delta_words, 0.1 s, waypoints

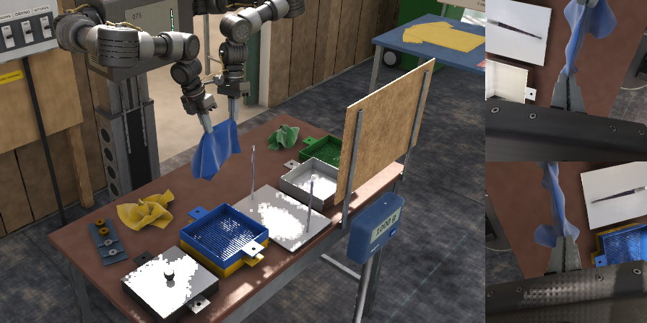R -103 807 1410, 28 96 -1, 70 -21 -68, 2. L -23 807 1490, 1 96 -28, -70 21 69, 2. Base. Camera 1049, 0 55 83, 100 -1 0

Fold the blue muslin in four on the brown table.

R down 1 near 1 tipaway 0 close 2 L left 1 down 1 near 2 tipaway 0 close 2 B549497417
